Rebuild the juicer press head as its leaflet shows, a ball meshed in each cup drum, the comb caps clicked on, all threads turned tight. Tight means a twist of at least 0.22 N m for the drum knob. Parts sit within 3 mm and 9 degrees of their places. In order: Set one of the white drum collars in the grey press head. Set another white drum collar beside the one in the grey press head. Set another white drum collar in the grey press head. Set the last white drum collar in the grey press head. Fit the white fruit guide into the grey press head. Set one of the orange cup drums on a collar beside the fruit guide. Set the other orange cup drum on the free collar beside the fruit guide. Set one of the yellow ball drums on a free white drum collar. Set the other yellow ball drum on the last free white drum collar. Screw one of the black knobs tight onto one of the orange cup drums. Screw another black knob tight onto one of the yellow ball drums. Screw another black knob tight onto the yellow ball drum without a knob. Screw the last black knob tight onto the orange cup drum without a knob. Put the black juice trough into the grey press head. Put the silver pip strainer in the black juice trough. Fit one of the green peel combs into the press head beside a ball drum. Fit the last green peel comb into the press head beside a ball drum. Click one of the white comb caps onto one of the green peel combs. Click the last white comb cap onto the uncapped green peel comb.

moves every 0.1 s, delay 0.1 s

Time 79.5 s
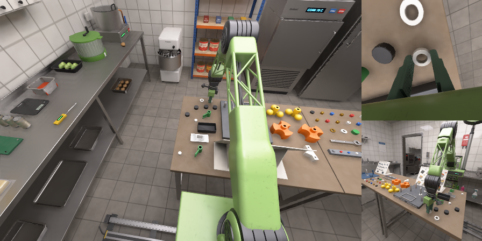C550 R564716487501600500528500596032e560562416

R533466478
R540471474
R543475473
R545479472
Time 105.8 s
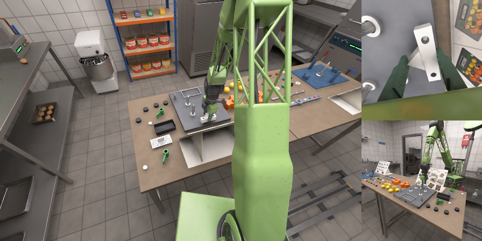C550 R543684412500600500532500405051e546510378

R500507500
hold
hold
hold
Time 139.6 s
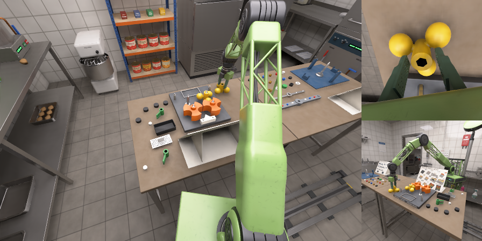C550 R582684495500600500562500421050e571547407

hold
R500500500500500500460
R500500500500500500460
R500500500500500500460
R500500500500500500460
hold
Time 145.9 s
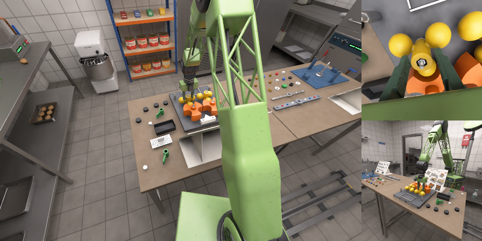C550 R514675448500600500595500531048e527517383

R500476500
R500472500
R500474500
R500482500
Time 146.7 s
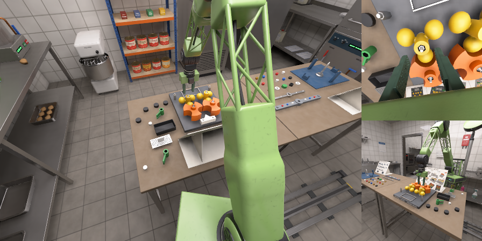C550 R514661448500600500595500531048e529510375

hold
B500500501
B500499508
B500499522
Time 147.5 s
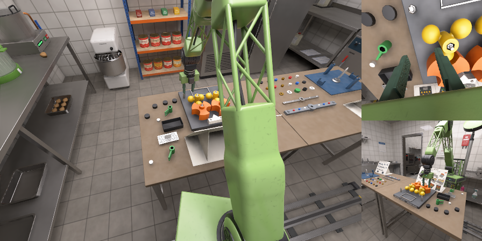C550 R513661448499600500595501531048e529510375

B502496572
B502496571
B500496566
B500497557
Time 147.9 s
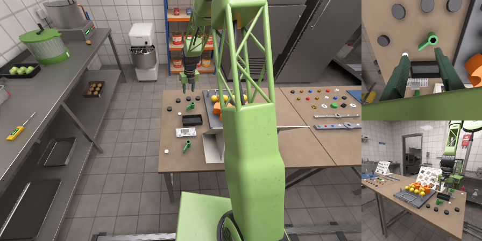C550 R514661448500600500595500531048e529510375

B501497545
B500498531
B499499516
hold
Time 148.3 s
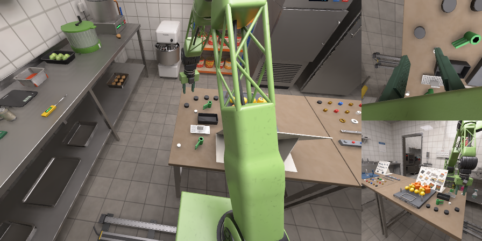C550 R514661448500600500595500531048e529510375

hold
hold
hold
hold
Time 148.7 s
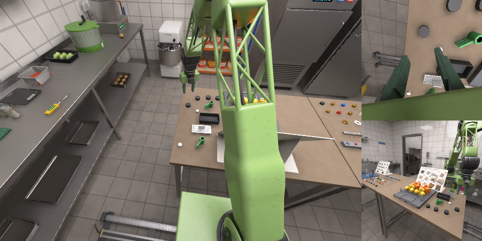C550 R514661448499600500595501531048e529510375

R500505501500498500504
R501510502500495500500
R501518503500491500500
R501523504500488500500
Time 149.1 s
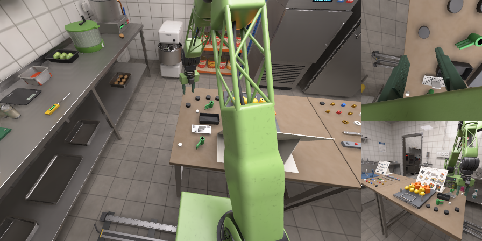C550 R514663449499600500594501534052e529511376

R501529505500486500500
R502532506500484500500
R502529505500485500500
R501525505500488500500
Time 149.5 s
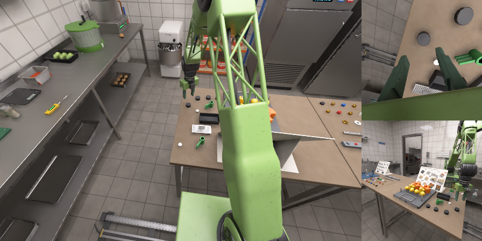C550 R514675451499600500585501553052e528518384

R501518503500491500500
R501512502500494500500
R501505501501497500500
hold
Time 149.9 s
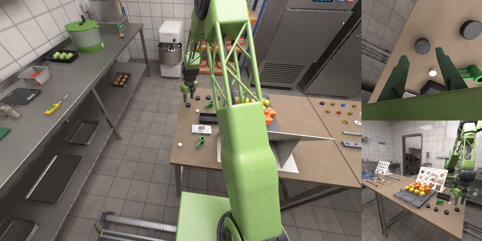C550 R515683452500600499577501564052e528524389

R500500500500500500500
hold
R500502500
R500508500
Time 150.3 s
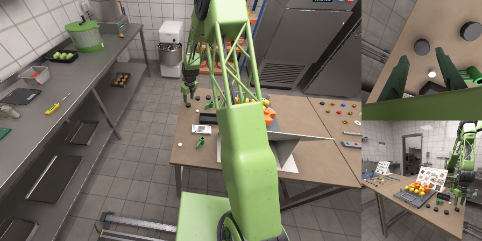C550 R515683452500600500576501565052e528524389

R500516500
R500522500
R500523500
R500521500
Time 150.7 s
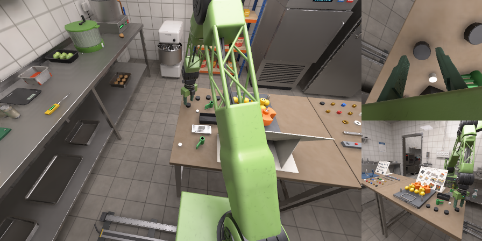C550 R515688452500600500576501565052e527528392

R500517501
R500509500
hold
hold
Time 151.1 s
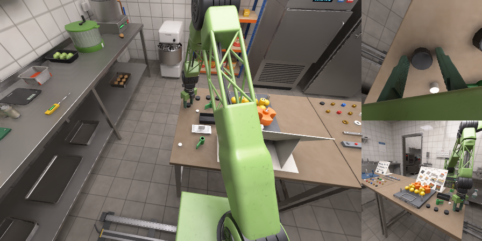C550 R515696452500600500576501565052e526533396

hold
R500500500500500500460
R500500500500500500460
R500500500500500500460
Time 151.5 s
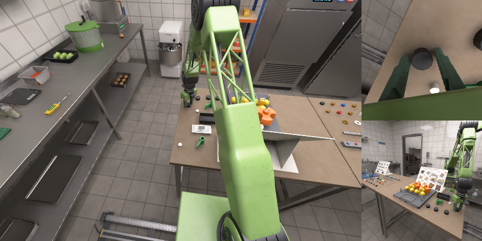C550 R515696452500600500576501565044e526533396

R500500500500500500463
hold
hold
R500496500
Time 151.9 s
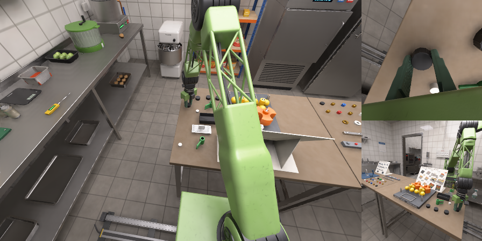C550 R515696452500600500576501565035e526533396

R500489500
R506480498500497500500
R515473494500491500500
R526470490500484500500
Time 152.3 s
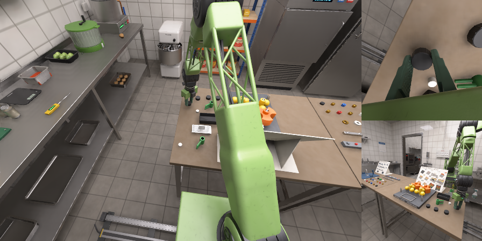C550 R517691452500600500574500567035e527530393

R536473486500478500500
R542477484500474500500
R545479483500473499500
R546481483499472499500
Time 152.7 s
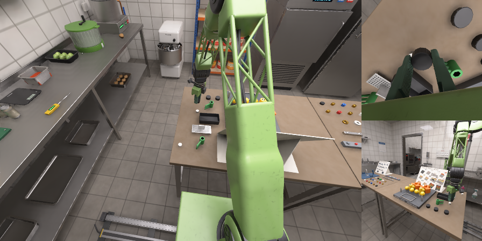C550 R532680446499600500547500588035e537519386

R546483483499472500500
R547485482500472500500
R547485482500471500500
R547486482500471499500
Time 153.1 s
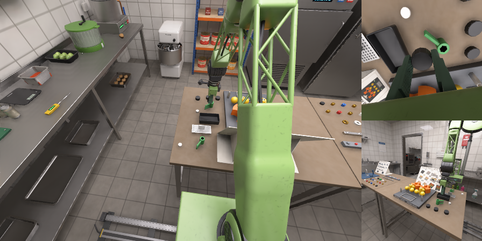C550 R552672438500600500508500600035e551511379

R548488482500471499500
R547488482500471500500
R548489482500470500500
R548490482500470499500
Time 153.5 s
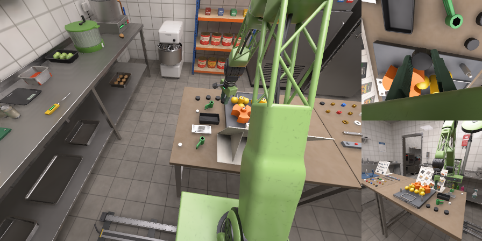C550 R572667430500600500465500594035e564505372

R548490482500471499500
R545492483499472500500
R541495484499475500500
R533499488500480499500
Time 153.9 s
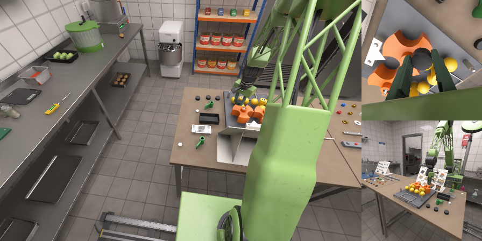C550 R592663423500600500429500571035e577501365

R522501492500486499500
R512502495500492500500
hold
R501500500500499500500
